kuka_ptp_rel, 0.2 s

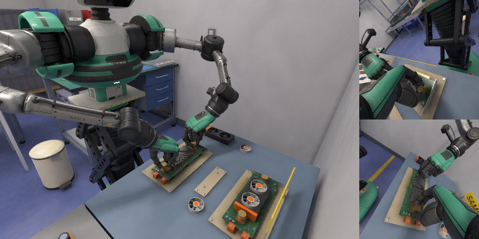R joints 94 51 -115 111 101 -33 -31, 406 -80 52, -1 0 -100, 20 98 0, 11, tips 15 35 124, 24 62 125, 6 60 125, -10 43 56, -22 41 51. L joints 86 41 -103 91 123 -65 -88, 405 86 53, 0 0 -100, 57 82 0, 11, tips 15 -34 124, 24 -60 125, 6 -60 125, -10 -42 56, -22 -42 51. Torso joints 318. Base. Camera 753 -405 471, -57 67 -47, 76 66 1

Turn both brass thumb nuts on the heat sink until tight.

R: PTP_REL {A1 -1.45, A2 2.08, A3 1.02, A4 5.22, A5 -23.40, A6 0.19, A7 31.47}
R: GRIP(0.0)
R: SET_middle({middle_x 0.0, middle_y -1.0, middle_z -0.3})
L: PTP_REL {A1 -0.27, A2 -4.71, A3 0.68, A4 -4.96, A5 0.07, A6 -8.37, A7 -10.33}
L: GRIP(0.0)
L: SET_thumb({thumb_x 0.0, thumb_y -1.7, thumb_z -0.9})
L: SET_index({index_x -0.6, index_y 1.4, index_z -0.1})
L: SET_ring({ring_x 0.5, ring_y -1.0, ring_z -0.7})
